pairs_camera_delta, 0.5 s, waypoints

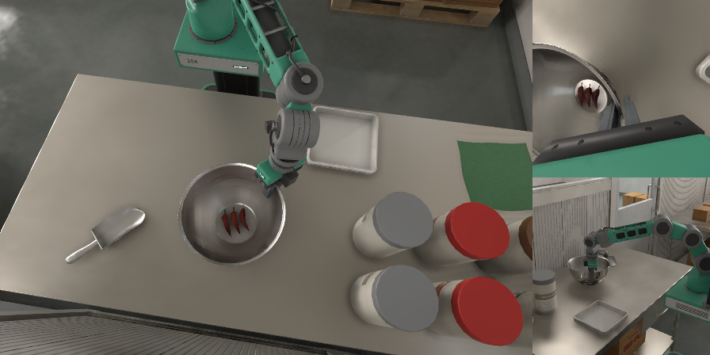R 12 33 804, -18 49 85, 78 -46 43, 14. Camera 836, 1 -38 -92

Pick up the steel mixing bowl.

position x=+41 y=-60 z=-40 rotation rx=-0.1 ry=+0.2 rz=+0.0 grip=-14
